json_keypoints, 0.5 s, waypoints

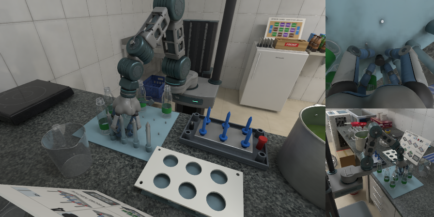R 556 -123 33, 18 -11 -98, 98 -9 19, 43, tips 0 -31 157, 32 0 157, 0 31 158, -31 0 158. Base. Camera 978 228 484, -77 -32 -55, -39 92 1
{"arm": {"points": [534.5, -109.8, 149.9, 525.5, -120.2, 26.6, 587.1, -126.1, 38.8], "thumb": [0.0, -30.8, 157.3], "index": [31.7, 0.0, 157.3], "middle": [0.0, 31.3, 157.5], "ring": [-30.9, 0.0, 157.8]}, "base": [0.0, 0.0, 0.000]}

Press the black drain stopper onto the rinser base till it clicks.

{"arm": {"points": [534.3, -109.7, 150.4, 541.0, -121.6, 30.2, 571.5, -124.5, 36.2], "thumb": [0.0, -16.9, 154.6], "index": [14.7, 0.0, 153.0], "middle": [0.0, 12.7, 152.5], "ring": [-11.6, 0.0, 152.7]}, "base": [0.0, 0.0, 0.001]}
